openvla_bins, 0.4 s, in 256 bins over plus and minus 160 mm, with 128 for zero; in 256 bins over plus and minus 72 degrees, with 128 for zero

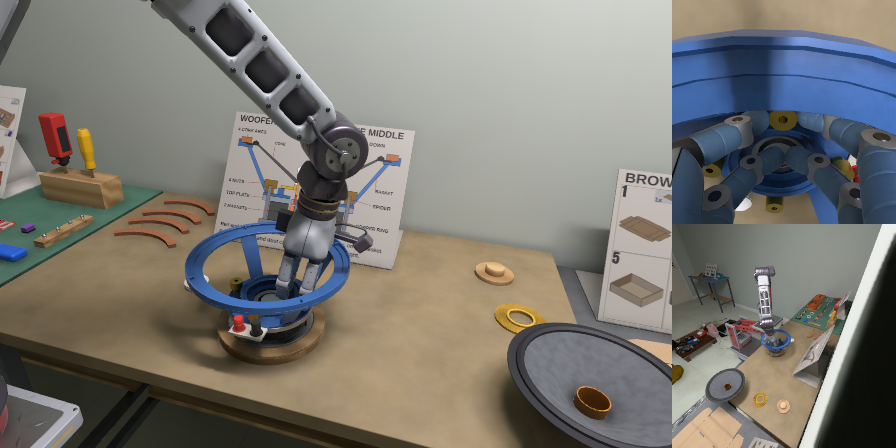R -63 109 680, -24 85 46, -17 43 -88, 19, tips 16 -17 146, 18 18 146, -18 8 145, -18 -7 146. Base. Camera 488, 5 -89 -45

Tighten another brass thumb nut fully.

128 129 127 129 120 124 58 130 125 129 128 132 129 128 136 129 128 119 129 128 128 128
